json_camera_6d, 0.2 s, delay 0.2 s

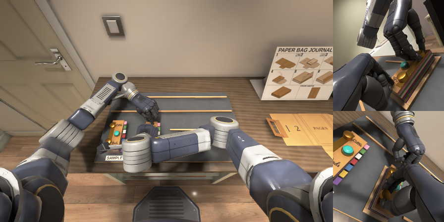R -86 128 550, 0 58 81, -1 -81 58, 17, tips 15 30 124, 24 62 126, 7 61 126, -10 43 56, -22 42 50. L -66 52 618, 36 79 49, -71 -11 70, 0, tips 21 -44 81, 17 -48 125, 6 -44 74, -10 -40 66, -22 -39 59. Base. Head 0 54. Camera 1479, 0 -59 -81
{"right": {"position": [-0.086, 0.128, 0.550], "rotation": [-1.000, 0.005, -0.006, -0.007, -0.811, 0.584], "gripper": 0.017, "thumb": [0.015, 0.030, 0.124], "index": [0.024, 0.062, 0.126], "middle": [0.007, 0.061, 0.126], "ring": [-0.010, 0.043, 0.056], "little": [-0.022, 0.042, 0.050]}, "left": {"position": [-0.066, 0.052, 0.618], "rotation": [-0.602, 0.601, -0.525, -0.711, -0.105, 0.695], "gripper": 0.000, "thumb": [0.021, -0.044, 0.081], "index": [0.017, -0.048, 0.125], "middle": [0.006, -0.044, 0.074], "ring": [-0.010, -0.040, 0.066], "little": [-0.022, -0.039, 0.059]}, "base": [0.000, 0.000, 0.000], "head": [-0.001, 0.944]}

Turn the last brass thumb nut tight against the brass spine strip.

{"right": {"position": [-0.086, 0.129, 0.551], "rotation": [-1.000, 0.005, -0.005, -0.007, -0.810, 0.586], "gripper": 0.025, "thumb": [0.015, 0.026, 0.124], "index": [0.024, 0.067, 0.126], "middle": [0.007, 0.067, 0.126], "ring": [-0.010, 0.042, 0.057], "little": [-0.022, 0.041, 0.051]}, "left": {"position": [-0.066, 0.053, 0.620], "rotation": [-0.601, 0.600, -0.528, -0.714, -0.106, 0.692], "gripper": 0.000, "thumb": [0.022, -0.044, 0.081], "index": [0.017, -0.046, 0.124], "middle": [0.006, -0.043, 0.074], "ring": [-0.010, -0.040, 0.067], "little": [-0.022, -0.038, 0.060]}, "base": [0.000, 0.000, 0.000], "head": [-0.001, 0.944]}
